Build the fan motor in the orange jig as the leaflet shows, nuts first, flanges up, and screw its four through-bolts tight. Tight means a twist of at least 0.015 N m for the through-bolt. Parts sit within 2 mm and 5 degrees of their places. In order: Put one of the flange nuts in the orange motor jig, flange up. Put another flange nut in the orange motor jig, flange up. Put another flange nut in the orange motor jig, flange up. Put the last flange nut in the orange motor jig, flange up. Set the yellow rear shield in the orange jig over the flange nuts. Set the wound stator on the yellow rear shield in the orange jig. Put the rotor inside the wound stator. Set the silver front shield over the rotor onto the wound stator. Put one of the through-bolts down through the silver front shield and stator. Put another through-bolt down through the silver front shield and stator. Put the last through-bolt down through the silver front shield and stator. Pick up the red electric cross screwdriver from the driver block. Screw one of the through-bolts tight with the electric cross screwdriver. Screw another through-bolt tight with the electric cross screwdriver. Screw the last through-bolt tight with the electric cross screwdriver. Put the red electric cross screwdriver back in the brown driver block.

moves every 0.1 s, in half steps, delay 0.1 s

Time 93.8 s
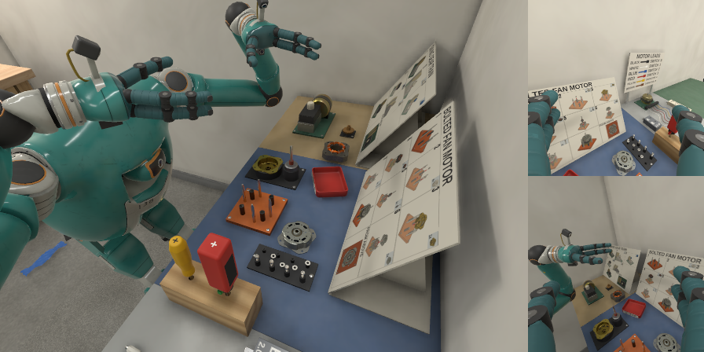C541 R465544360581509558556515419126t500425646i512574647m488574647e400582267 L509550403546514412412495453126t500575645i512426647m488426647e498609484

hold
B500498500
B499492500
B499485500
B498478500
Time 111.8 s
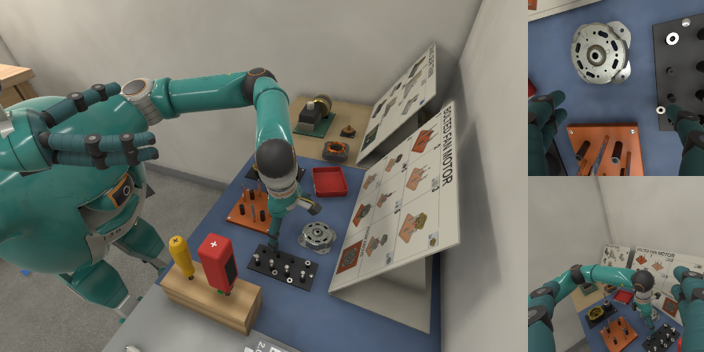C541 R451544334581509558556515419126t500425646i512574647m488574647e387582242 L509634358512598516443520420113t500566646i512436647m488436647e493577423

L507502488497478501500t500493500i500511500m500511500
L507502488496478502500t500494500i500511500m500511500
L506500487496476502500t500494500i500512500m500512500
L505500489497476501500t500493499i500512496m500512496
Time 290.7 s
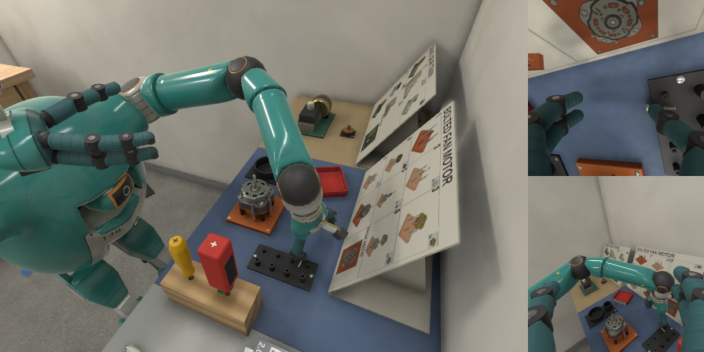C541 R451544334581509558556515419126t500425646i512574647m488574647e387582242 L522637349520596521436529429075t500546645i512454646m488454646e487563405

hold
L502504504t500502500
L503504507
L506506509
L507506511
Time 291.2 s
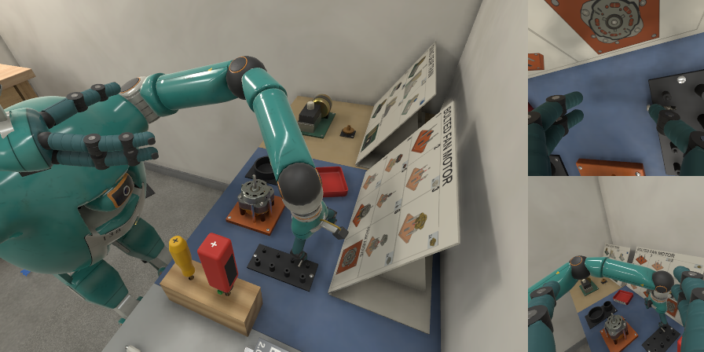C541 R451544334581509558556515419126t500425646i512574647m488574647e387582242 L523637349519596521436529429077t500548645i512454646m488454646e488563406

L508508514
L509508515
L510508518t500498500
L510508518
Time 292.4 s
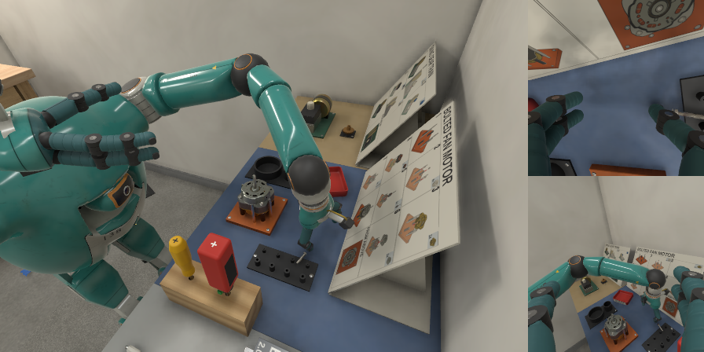C541 R451544334581509558556515419126t500425646i512574647m488574647e387582242 L527639356519596521436529429076t500547646i512454646m488454646e489563411

hold
hold
hold
hold
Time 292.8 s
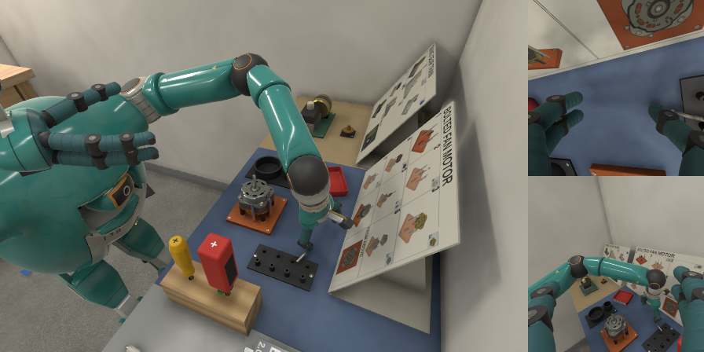C541 R451544334581509558556515419126t500425646i512574647m488574647e387582242 L527639356519596522436529429076t500547646i512454646m488454646e489563411

hold
L498488499t500494494i500509491m500509491
L497476498500502500500t500490489i500512486m500512486
L494478494498512503500t500489487i500513486m500513486
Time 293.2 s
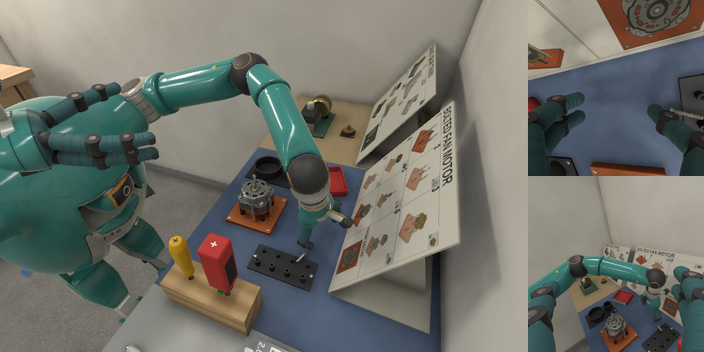C541 R451544334581509558556515419126t500425646i512574647m488574647e387582242 L526636356520596521436529429061t500541641i512463639m488463639e489562411

L489490491494522506500t500489488i500511491m500511491
L486500489493530507500t500492493i500511496m500511496
L487504490493534507500i500510499m500510499e503498518
L487506490494536510500t500497499i500511500m500511500e502498515
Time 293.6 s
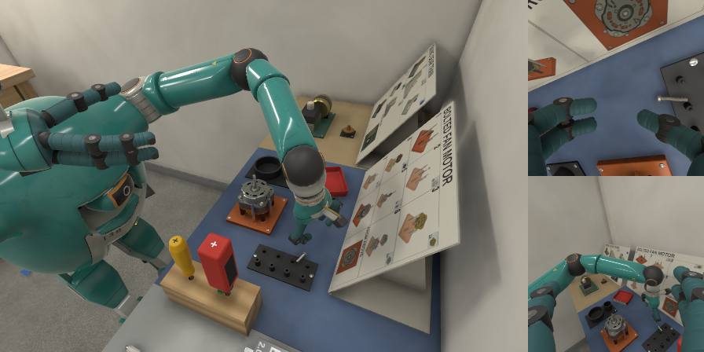C541 R451544334581509558556515419126t500425646i512574647m488574647e387582242 L524635353519597513421523443036t500529629i512476631m488476630e489561414

L487504490494534510500t500495500i500505500m500505500
L487504487494534510500t500493500i500505500m500505500
L489506488495536511500
L487506490495536511500t500496500
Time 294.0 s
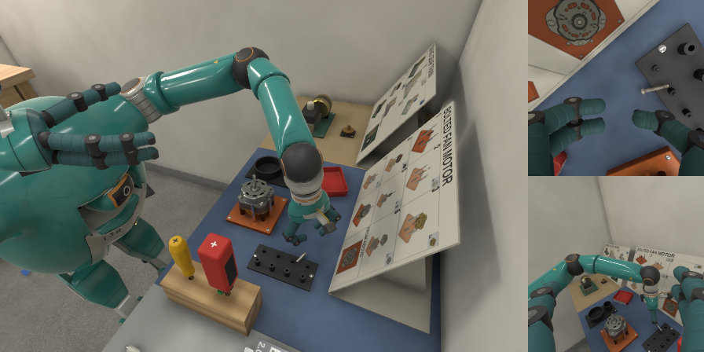C541 R451544334581509558556515419126t500425646i512574647m488574647e387582242 L521636351513599505407514465024t500523629i512483631m488482631e490562417

L487506490495534511500t500497500
L489506488497536512500t500496500
L490506486498536511500t500501500
L487506487500534512500t500498499i500503499m500503499
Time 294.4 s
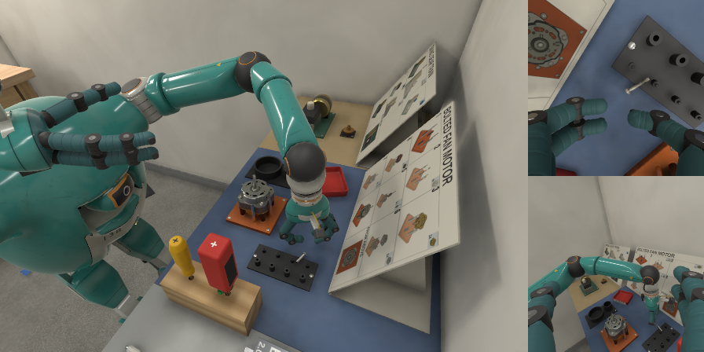C541 R451544334581509558556515419126t500425646i512574647m488574647e387582242 L519637349507600501401507488019t500520629i512483631m488483631e491565418

L489506488500532512500t500498500i500501500m500501500
L491514492500524507500t500497499i500502499m500502499
L494520494500512504500t500498500i500499500m500499500
L498518496
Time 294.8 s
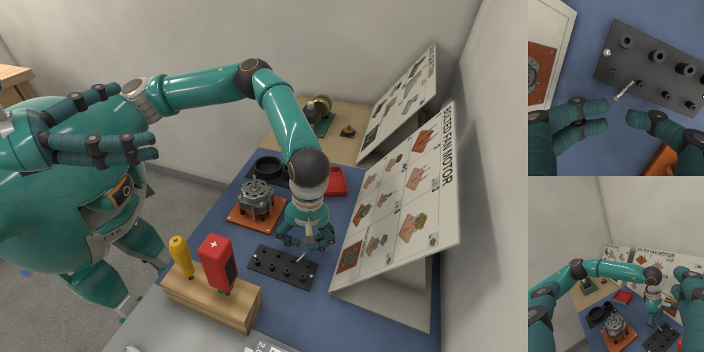C541 R451544334581509558556515419126t500425646i512574647m488574647e387582242 L516640346500600500400500508016t500518629i512485630m488485630e491569415

L500516500500502500500t500500501
L500510500
hold
hold
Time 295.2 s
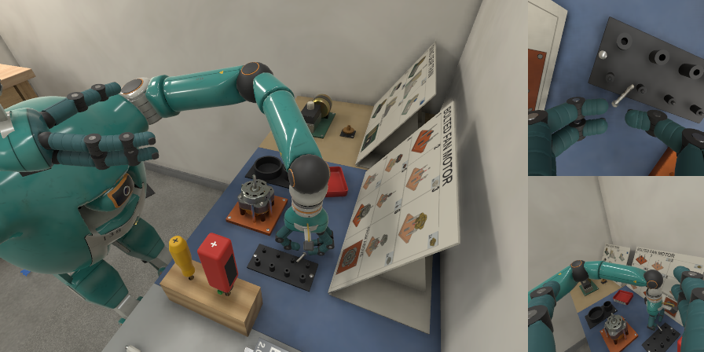C541 R451544334581509558556515419126t500425646i512574647m488574647e387582242 L516642346500600500400500509017t500518630i512484630m488484630e491570415

hold
L502512501500496500500
L502522501500494500500
L502524501500496500500
L500516500
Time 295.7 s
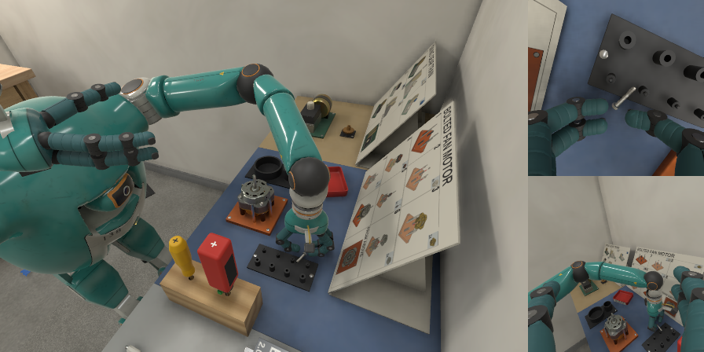C541 R451544334581509558556515419126t500425646i512574647m488574647e387582242 L516645346500600500400500507017t500518630i512484630m488484630e492572415

L500510500
hold
L500500500
hold
Lt500495500i500504500m500504500
Lt500494500
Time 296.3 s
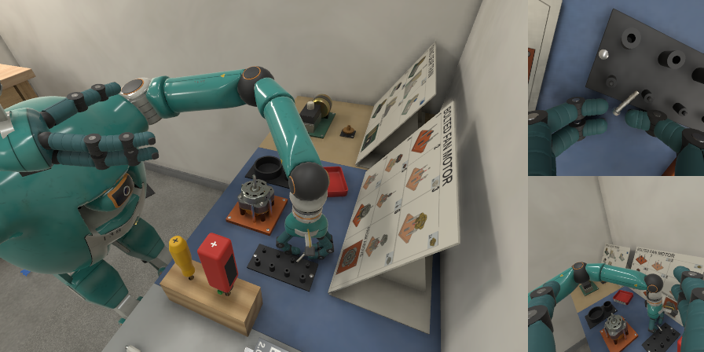C541 R451544334581509558556515419126t500425646i512574647m488574647e387582242 L516647346500600500400500506017t500518630i512484630m488484630e492572415

Li500505500m500504500
Lt500496500i500505500m500505500
Lt500497500i500505500
Lt500497500i500505500m500505500
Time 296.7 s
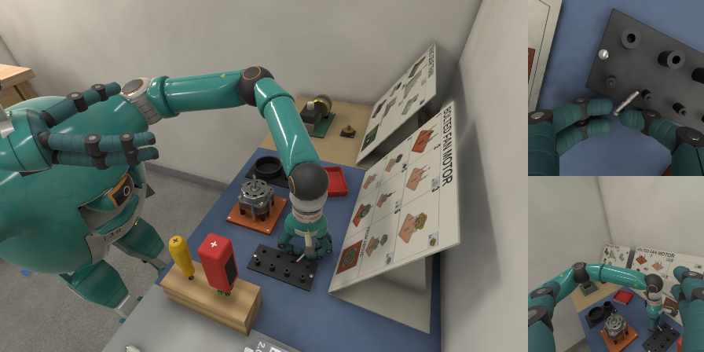C541 R451544334581509558556515419126t500425646i512574647m488574647e387582242 L516647346500600500400500506005t500512630i512490630m488489630e492572415

Lt500496500i500505500m500505500
Lt500501500i500499500m500505500
Lt500500499i500501499m500500499
Lt500498498i500503498m500500499
